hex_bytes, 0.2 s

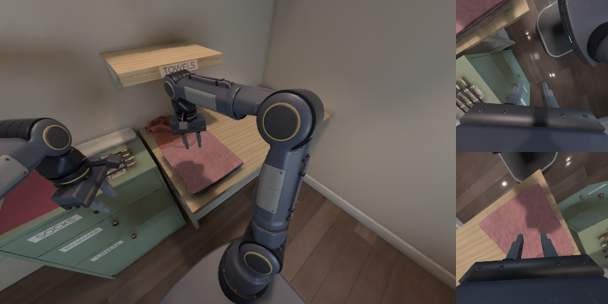R -132 391 430, 0 100 0, -98 0 -21, 36. L -328 391 198, 0 100 0, 14 0 -99, 36. Base. Head -40 45. Camera 723, 0 71 71, 100 0 0

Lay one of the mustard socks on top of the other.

7FA7F17FF800800800AD280D7FA7FE800800800ABD8425F27DD800800
